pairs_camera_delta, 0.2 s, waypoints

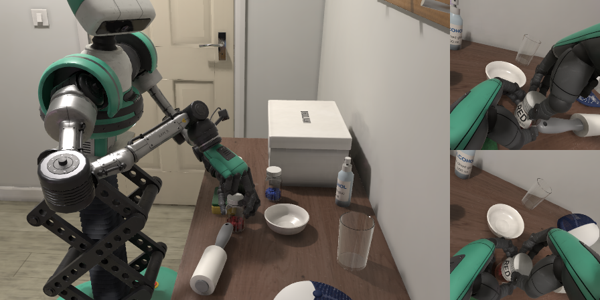R 23 113 1076, 1 91 41, 83 22 -51, 30, tips 20 27 124, 24 73 125, 5 72 124, -10 42 56, -22 41 51. L 25 151 1094, -13 81 -58, -99 -6 15, 40, tips 16 -21 124, 23 -75 125, 6 -76 125, -10 -42 56, -22 -41 51. Camera 639, -1 -91 -41

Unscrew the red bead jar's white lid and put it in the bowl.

R: position x=-1 y=+0 z=+1 rotation rx=+0.0 ry=-5.9 rz=-2.7 grip=-15 thumb thumb_x=-1 thumb_y=+36 thumb_z=-16 index index_x=-3 index_y=-21 index_z=-6 middle middle_x=+0 middle_y=-17 middle_z=-7 ring ring_x=+0 ring_y=+1 ring_z=-1 little little_x=+0 little_y=+0 little_z=+0 | L: position x=-1 y=+1 z=+0 rotation rx=+0.0 ry=+0.1 rz=+0.2 grip=-15 thumb thumb_x=+3 thumb_y=-39 thumb_z=-16 index index_x=-1 index_y=+20 index_z=-5 middle middle_x=-1 middle_y=+21 middle_z=-7 ring ring_x=-1 ring_y=-1 ring_z=-1 little little_x=+0 little_y=+0 little_z=+0
